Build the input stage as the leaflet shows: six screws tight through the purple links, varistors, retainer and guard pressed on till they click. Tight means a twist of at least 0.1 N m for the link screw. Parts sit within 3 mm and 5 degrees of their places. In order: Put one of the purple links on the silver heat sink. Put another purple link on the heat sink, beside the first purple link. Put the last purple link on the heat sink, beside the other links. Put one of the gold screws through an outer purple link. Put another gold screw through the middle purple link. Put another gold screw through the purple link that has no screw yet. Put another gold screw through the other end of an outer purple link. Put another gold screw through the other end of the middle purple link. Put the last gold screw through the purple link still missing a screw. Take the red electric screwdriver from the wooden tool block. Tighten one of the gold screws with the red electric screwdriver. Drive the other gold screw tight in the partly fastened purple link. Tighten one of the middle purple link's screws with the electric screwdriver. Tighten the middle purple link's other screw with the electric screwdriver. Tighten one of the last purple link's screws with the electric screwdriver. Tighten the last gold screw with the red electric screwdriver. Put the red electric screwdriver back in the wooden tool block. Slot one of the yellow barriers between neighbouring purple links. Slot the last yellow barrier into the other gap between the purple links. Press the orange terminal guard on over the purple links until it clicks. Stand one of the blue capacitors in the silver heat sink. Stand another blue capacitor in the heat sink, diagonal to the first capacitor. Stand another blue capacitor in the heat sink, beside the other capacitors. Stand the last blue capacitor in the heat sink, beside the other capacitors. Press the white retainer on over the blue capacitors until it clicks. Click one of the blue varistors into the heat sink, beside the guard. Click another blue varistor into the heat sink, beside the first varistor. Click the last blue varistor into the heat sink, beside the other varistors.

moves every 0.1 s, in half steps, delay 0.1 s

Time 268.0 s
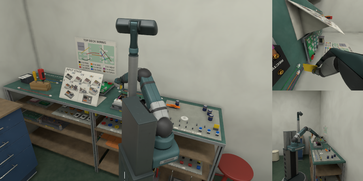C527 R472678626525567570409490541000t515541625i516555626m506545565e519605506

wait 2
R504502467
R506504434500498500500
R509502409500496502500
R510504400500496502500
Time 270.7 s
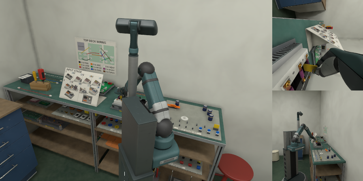C527 R475688593520568571407489536000t515541625i516555626m506545565e521590492

hold
Rt502507498
hold
hold
hold
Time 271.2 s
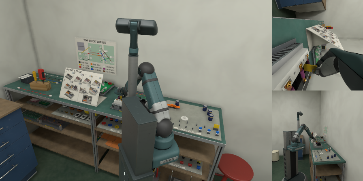C527 R475688593520568571407489536000t515541625i516555626m506545565e521590492

hold
R502502500
R502504500
R502508500
R500512500
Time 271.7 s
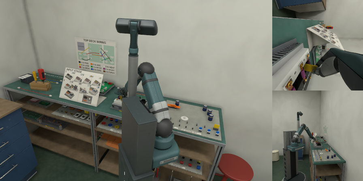C527 R475689593520568571407489536000t515541625i516555626m506545565e521590493

R500520500
R500522500
R500516500
hold
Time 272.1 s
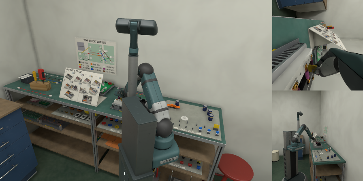C527 R475693593520568571407489536000t515541625i516555626m506545565e520592495

hold
hold
hold
hold
Rt501504499i501496499
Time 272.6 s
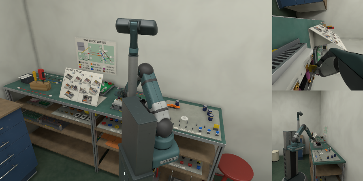C527 R475693593520568571407489536000t515540625i516556626m506545565e520592495

Rt499500500i500499500
Rt500498500i500502500
Rt500496500i499504500
Rt500492499i499508499m500500502
Ri499506499m500498504
Ri500503500m500499503
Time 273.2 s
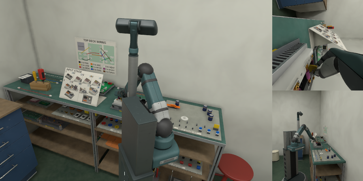C527 R475693593520568571407489536002t515535625i515560626m506545566e520592495

Rt500499500i500499500m500498505
Ri500499500
Rm500499504
hold
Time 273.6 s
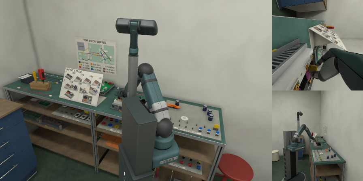C527 R475693593520568571407489536004t515532625i515561625m507542572e520592495

Rm500500502
Rm500501502
R502488500
R502466500
R521458514500504500500
R552468539500510500500
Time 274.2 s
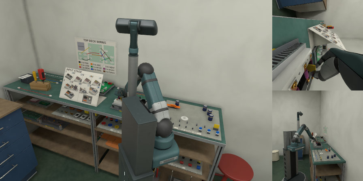C527 R476689593520567571407489536005t515533625i515561625m507543574e521590493

R574484557500516500500
R576494557500516498500
R558496540500512498500
R532498518
